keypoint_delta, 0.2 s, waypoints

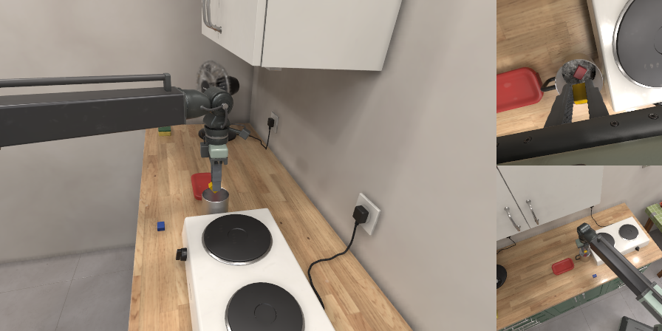R -63 467 730, 1 100 0, 24 -1 -97, 21. Camera 610, 4 48 88, 100 -8 0

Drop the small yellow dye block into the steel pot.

R500547500502499495499499505
